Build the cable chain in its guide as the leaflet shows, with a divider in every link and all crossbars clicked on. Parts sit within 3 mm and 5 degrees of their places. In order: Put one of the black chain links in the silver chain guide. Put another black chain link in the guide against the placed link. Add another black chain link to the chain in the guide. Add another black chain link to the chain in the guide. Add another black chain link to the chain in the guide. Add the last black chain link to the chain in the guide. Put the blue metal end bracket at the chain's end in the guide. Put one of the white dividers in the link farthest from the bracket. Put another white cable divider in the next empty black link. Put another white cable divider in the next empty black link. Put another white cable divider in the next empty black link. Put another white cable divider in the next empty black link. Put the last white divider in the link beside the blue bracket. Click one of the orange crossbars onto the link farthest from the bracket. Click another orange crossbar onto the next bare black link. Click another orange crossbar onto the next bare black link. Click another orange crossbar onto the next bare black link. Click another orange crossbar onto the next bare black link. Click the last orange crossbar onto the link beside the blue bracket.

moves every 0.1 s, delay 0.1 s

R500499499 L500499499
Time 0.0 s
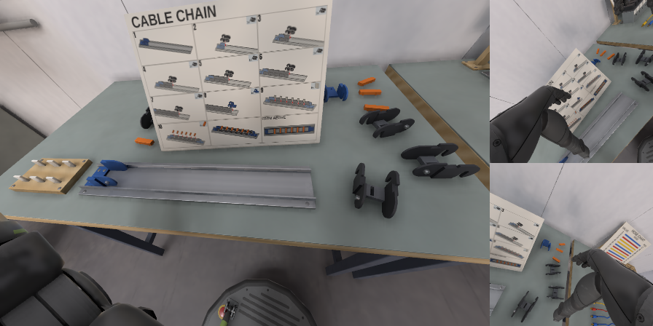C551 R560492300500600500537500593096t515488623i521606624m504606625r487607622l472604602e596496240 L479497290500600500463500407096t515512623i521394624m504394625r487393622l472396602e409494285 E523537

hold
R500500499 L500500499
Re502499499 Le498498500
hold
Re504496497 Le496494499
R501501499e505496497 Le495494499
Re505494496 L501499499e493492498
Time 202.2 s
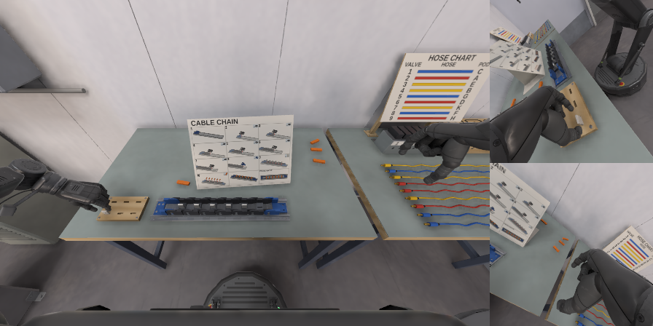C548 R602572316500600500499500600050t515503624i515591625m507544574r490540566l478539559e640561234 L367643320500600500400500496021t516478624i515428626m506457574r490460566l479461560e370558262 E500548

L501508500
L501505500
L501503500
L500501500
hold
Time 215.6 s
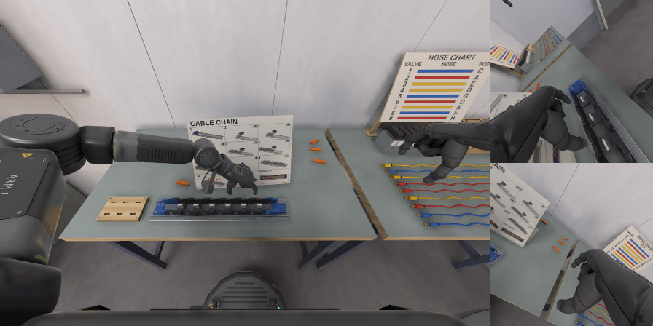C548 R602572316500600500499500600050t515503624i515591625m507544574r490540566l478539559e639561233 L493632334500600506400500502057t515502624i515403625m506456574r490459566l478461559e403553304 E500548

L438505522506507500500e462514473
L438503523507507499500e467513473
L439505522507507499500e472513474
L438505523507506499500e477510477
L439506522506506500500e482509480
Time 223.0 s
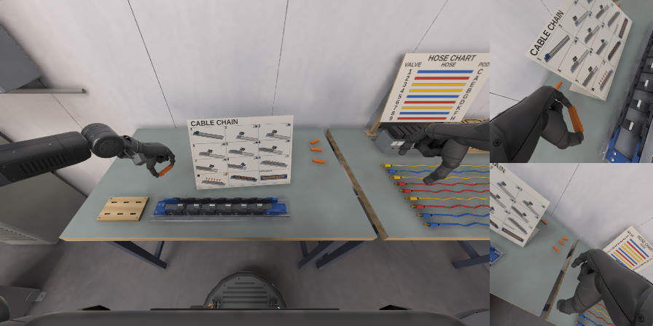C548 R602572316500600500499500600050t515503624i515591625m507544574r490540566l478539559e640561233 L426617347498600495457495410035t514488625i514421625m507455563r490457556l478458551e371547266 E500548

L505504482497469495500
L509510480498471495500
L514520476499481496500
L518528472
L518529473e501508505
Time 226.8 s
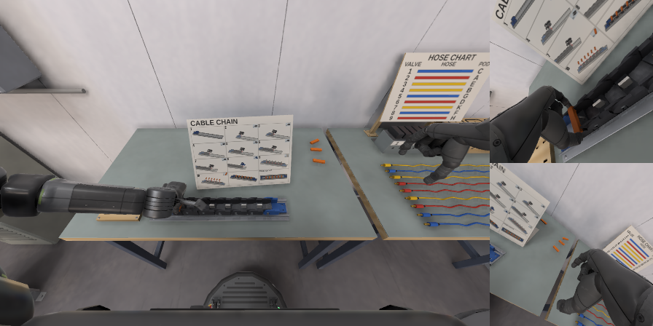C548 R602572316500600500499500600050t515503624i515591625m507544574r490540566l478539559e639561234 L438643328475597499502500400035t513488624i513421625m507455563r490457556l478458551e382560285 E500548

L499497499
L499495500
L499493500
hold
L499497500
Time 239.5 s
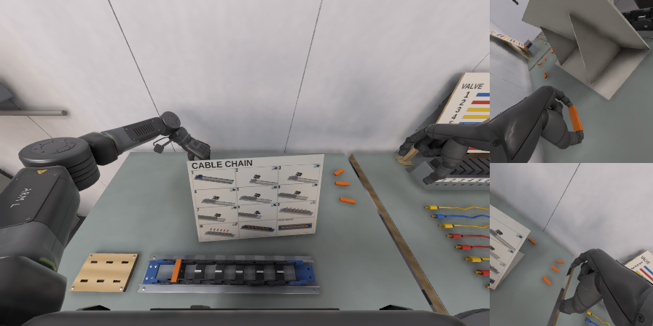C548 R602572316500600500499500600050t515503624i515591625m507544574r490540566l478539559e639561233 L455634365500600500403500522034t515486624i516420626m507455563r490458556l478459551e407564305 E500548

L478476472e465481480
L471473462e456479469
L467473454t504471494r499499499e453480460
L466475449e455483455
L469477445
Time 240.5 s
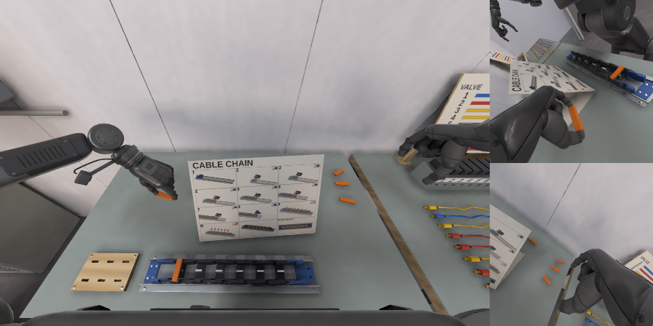C548 R602572316500600500499500600050t515503624i515591625m507544574r490540566l478539559e640561234 L439617315499600499405500532034t517487624i516420626m507454563r489457556l478459551e372552268 E500548

L521510461494526504500e510500520
L522511467494529505500e516502530
L523511469494530506500e522502537
L523511470495530506500t501470494e526502539
L522511470495530507500
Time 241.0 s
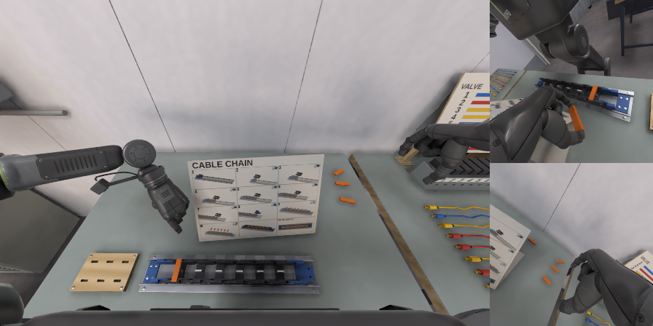C548 R602572316500600500499500600050t515503624i515591625m507544574r490540566l478539559e640561233 L449622298489599493429497570034t517487624i516420626m507454563r489457556l478459551e377552278 E500548

L522511471496529507500
L522512470497529507500
L521512470498527507500
L521512471499525506500e547509534
L519512473500521505500e545507529
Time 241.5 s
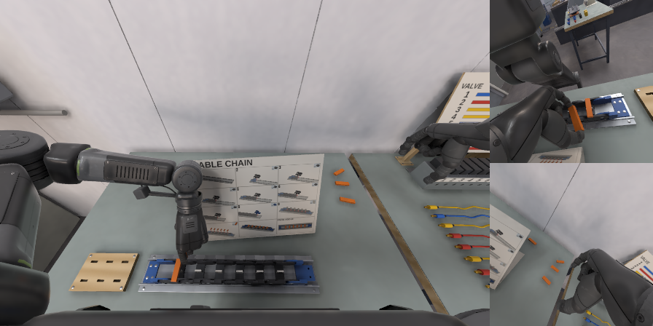C548 R602572316500600500499500600050t515503624i515591625m507544574r490540566l478539559e639561233 L461629281472596498478495597034t517487625i516420626m507454563r489457556l478459551e401557303 E500548

L516512477500516504500
L511511482500511503500
L507509487500508501500
L503507493500504500500
L501505497
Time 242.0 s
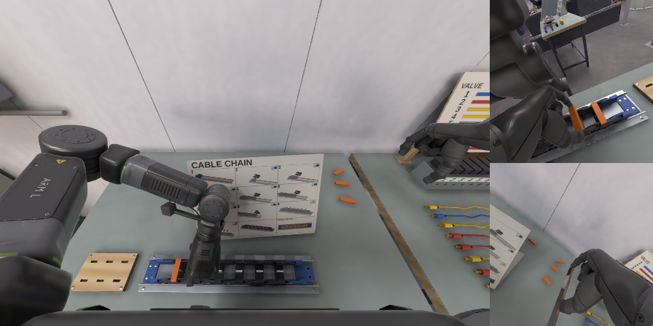C548 R602572316500600500499500600050t515503624i515591625m507544574r490540566l478539559e639561234 L466634273467594505498494600034t517487625i516420626m507454563r489457556l478459551e415561310 E500548

L500503499500500500500
L499502500
hold
hold
hold
L500506500500501500500
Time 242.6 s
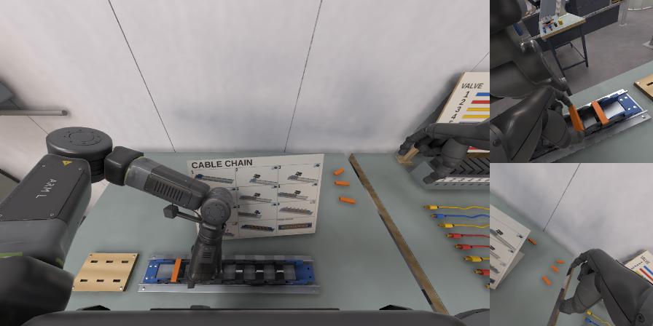C548 R602572316500600500499500600050t515503624i515591625m507544574r490540566l478539559e639561234 L467635273467594505498494600034t517487625i516420626m507454563r489457556l478459551e416562310 E500548

L500512501499502500500
L500513501
L500510500
L500506500
L500504499
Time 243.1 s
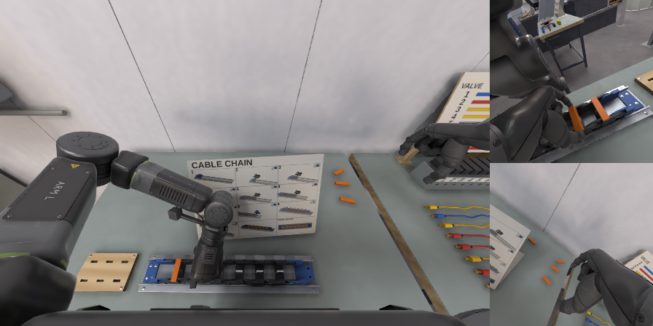C548 R602572316500600500499500600050t515503624i515591625m507544574r490540566l478539559e639561234 L467640273467594504500495600034t517487625i516420626m507454563r489457556l478459551e417565310 E500548

L500502499
L500502498500500499500
L501501498
L501501498500501497500
L499501499499501490500
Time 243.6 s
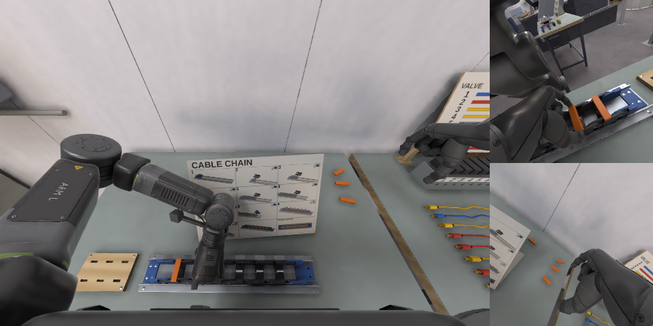C548 R602572316500600500499500600050t515503624i515591625m507544574r490540566l478539559e639561234 L468642273468595504500495600034t517487625i516420626m507454563r489457556l478459551e418566310 E500548

L496501500497501484500
L494501500495500479500
L493501501495500478500e459501476
L495503501497500485500
L497506501
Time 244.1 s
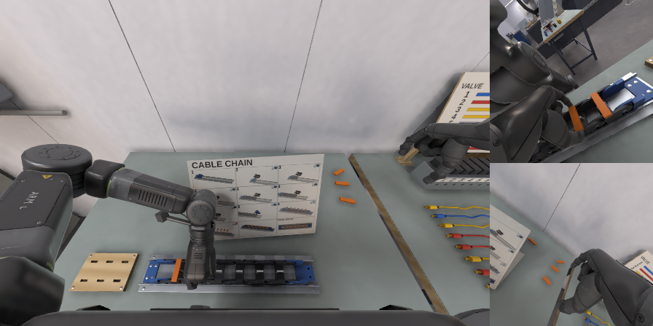C548 R602572316500600500499500600050t515503624i515591625m507544574r490540566l478539559e639561234 L467643273498600499500501600034t517487625i516420626m507454563r489457556l478459551e400567301 E500548

hold
hold
L498501501t500471494
L498497501
L499495501
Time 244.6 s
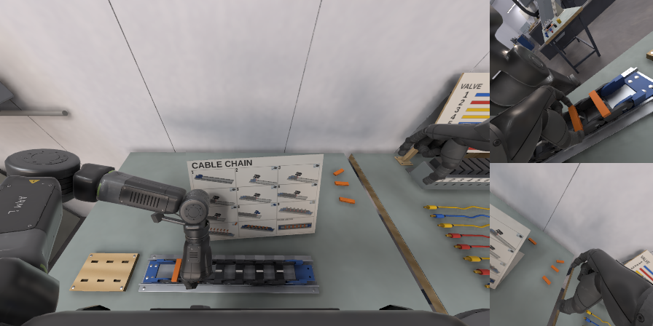C548 R602573316500600500499500600050t515503624i515591625m507544574r490540566l478539559e639561234 L467643273501600499500501600034t517487624i516420626m507454563r489457556l478459551e399567300 E500548

L499494500
L499495500
hold
Lt503470494
L499499500
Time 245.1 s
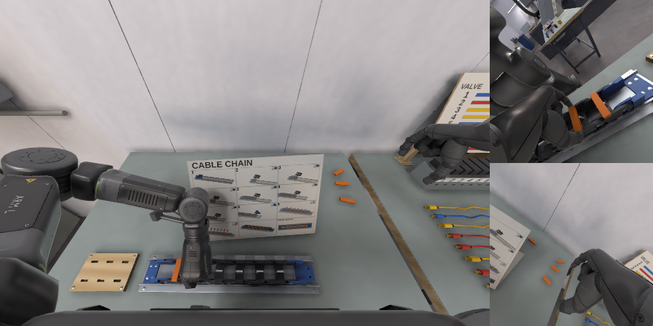C548 R602572316500600500499500600050t515503624i515591625m507544574r490540566l478539559e639561233 L467641273500600499500501600034t515487624i516420626m507454563r489457556l478459551e399567300 E500548

hold
hold
L499496500
L499494500
L499494500
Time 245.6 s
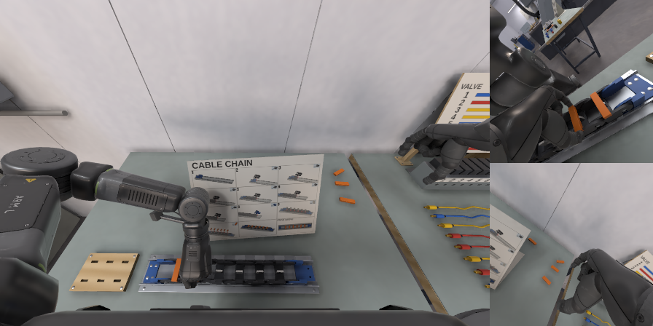C548 R602572316500600500499500600050t515503624i515591625m507544574r490540566l478539559e639561233 L467641273500600499500501600034t516487624i516420626m507454563r489457556l478459551e399566300 E500548

hold
hold
L499499500
hold
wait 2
L499503500
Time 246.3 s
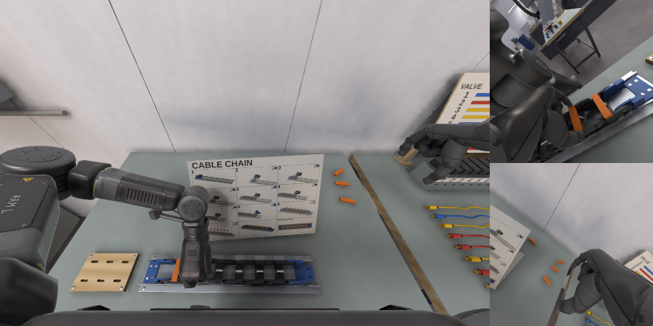C548 R602572316500600500499500600050t515503624i515591625m507544574r490540566l478539559e639561233 L467640273500600499500501600034t516487624i516420626m507454563r489457556l478459551e399566300 E500548

L499506500
L499508500
L500507500
L500507500
L499505500
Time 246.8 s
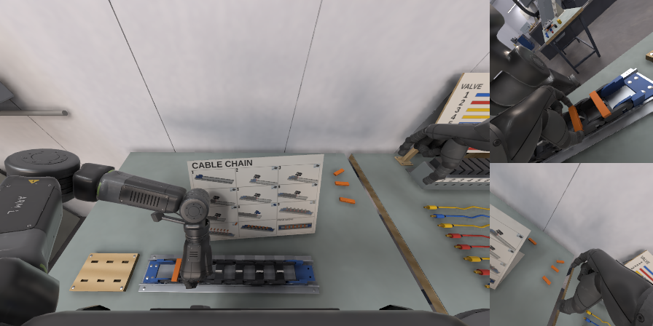C548 R602572316500600500499500600050t515503624i515591625m507544574r490540566l478539559e639561233 L467643273500600498500502600034t516487624i516420626m507454563r489457556l478459551e400568300 E500548

L499504500
hold
L499503500
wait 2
Rt500494500i500506500 L499502500t501485498i500516498
L499501500t500501500i500501500
Ri500505500 Li500499500
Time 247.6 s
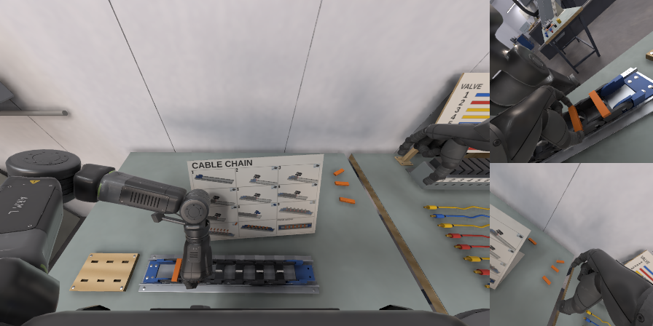C548 R602572316500600500499500600054t515500624i515594626m507544574r490540566l478539559e639561234 L467643273500600499500501600035t516487624i516420626m507454563r489457556l478459551e400568300 E500548

Rt500498500 L499500500t500501500i501498500
L499498501t500501500i500498500
R499500501 L499495500t500502500i500498500
R499505505500501500500 L499492500t500508500i500492500m500501504r500500503l500501502
R500512511500503500500 L499487500500499500500t499508500m500502507r500501504l501502505e498490501
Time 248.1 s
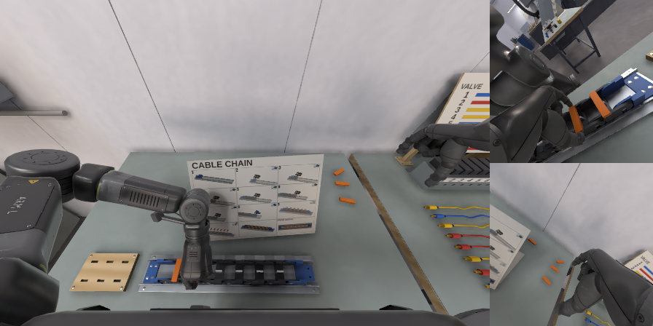C548 R602573316500600500499500600059t515496624i515597626m507544574r490540566l478539559e639561233 L467642273500600499500501600040t516490624i516417626m507455563r489457556l478459551e400568300 E500548

R501521517500506500500 L496478503500493500500t499506500i499495500m500502507r500502507l500501504
R502528524500509500500 L492470505500486500500t499502500m500501507
R503535530500514500500 L485465509500478500500r500499503l500500502
R504540534500518499500 L480464512500473500500t500499500m500500503r500500502
R505541535501521499500 L478467514500471500500m500500502r500500502
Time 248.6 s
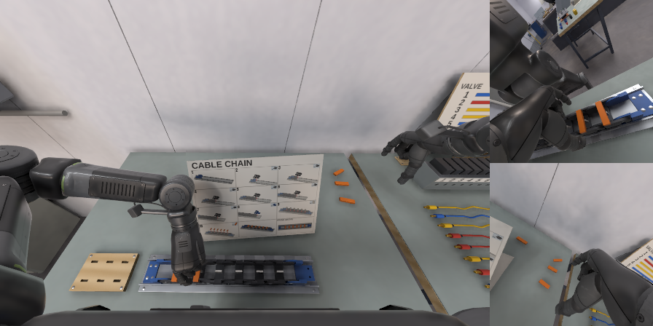C548 R603587328500600499516501599059t515496624i515597626m507544574r490540566l478539559e639556237 L463629275500600499477501597049t515497625i515410626m507457573r490459563l478460556e390560294 E500548

R505540536501522500500 L477470515499470500500r500501503l501500502e463482454
R506540536501523500500e493481545 L478473515499469500500r500500502
R507539536501524499500e489489550 L478475515500468500500r500501501
R507540536501524500500e486495551 L478477514500468500500l500500501
R507537537501524500500 L478477513500468500500
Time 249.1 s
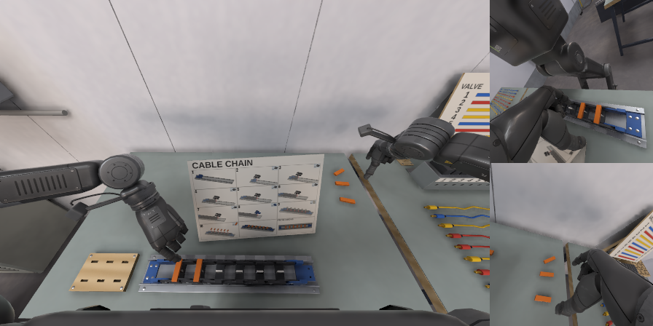C548 R607610348500600499556501583059t515496624i515597626m507544574r490540566l478539559e635545262 L451613284501600499425502566048t515497624i515410626m507457574r490460566l479460559e370551264 E500548

R508539537501523500500 L479478513500468500500l500501501
R508539537501522499500 L479480514500468500500
R508538536501519499500 L479480513500469501500
R507536534501517499500 L480480513500468501500
R506531529500513500500 L481480513500468500500
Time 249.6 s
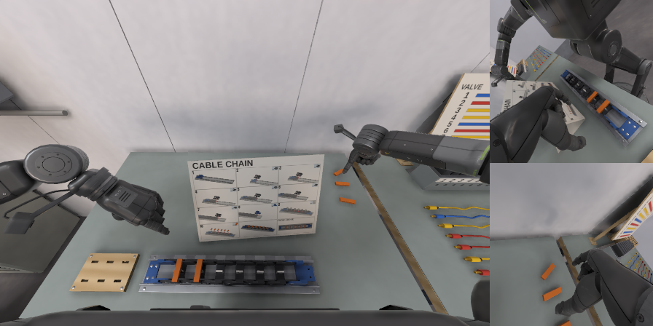C548 R612631367500600499582500558059t515496624i515597626m507544574r490540566l478539559e622549287 L440602291501600500401501514048t515497624i515410626m507457574r490460566l478461560e365552240 E500548

R505526524500509500500 L480480513500468500500
R505520518501505500500 L480479512500468500500
R503515513 L480479512501468501500e502508472
R502509507 L480479513501469501500e502508479
R501506502 L480480513500469500500
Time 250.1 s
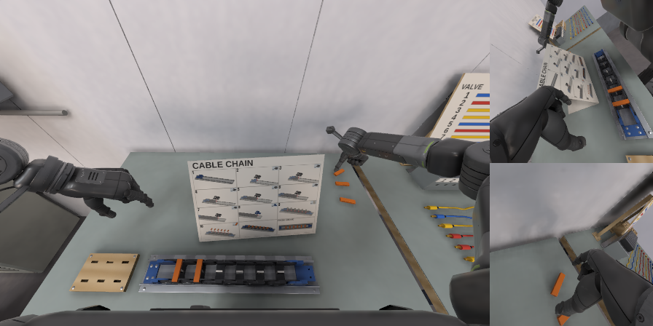C548 R613641376500600500586500550059t515496624i515597626m507544574r490540566l478539559e614556296 L429592298501600501409501458048t515497624i515410626m507457574r490460566l478461560e365555225 E500548

L479479513500468500500
R500501500 L479478514500468500500
R500500500 L478477515500468500500
L477477515500468500500
L476477516500468501500
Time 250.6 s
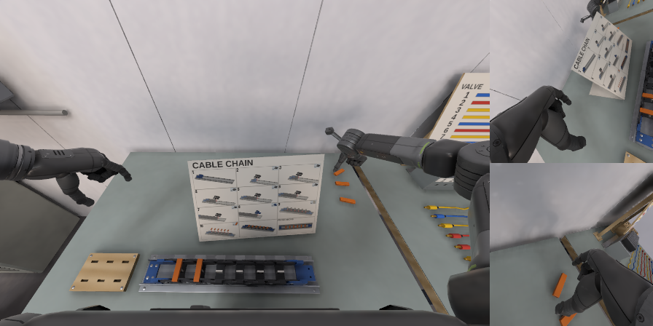C548 R613642376500600500586500550059t515496624i515597626m507544574r490540566l478539559e613556297 L418581305501600501447501415048t515497624i515410626m507457574r490460566l478461560e366555221 E500548

L475477517500470501500
L474478518500473500500
L475481517500476500500
L477488516499480500500
L481496513499485501500
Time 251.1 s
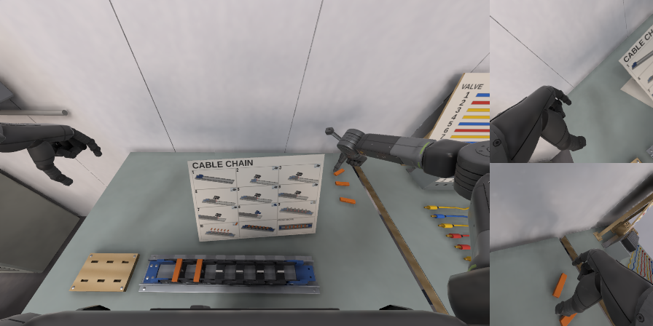C548 R613642376500600500586500550059t515496624i515597626m507544574r490540566l478539559e613556297 L406571313500600501487501401048t515497624i515410626m507457574r490460566l478461560e365553225 E500548

L487502508500490501500
L494505503501494501500
L499505500
hold
L501499499500500500500
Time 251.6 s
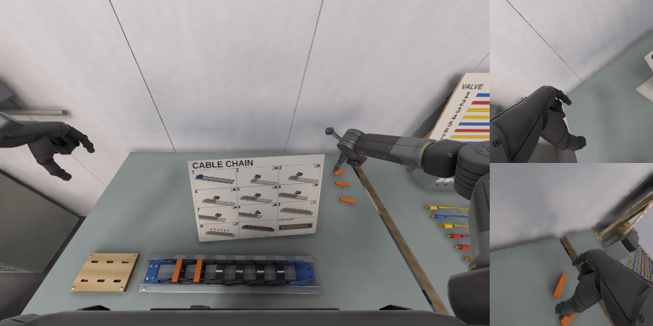C548 R613642376500600500586500550059t515496624i515597626m507544574r490540566l478539559e613556297 L401573316500600500501500400048t515497624i515410626m507457574r490460566l478461560e365552227 E500548

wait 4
L501499499
hold
L501499499
L501499499
hold
hold
R501508498t500505500i500496500
R501517498
R501522498t500505500i500496500
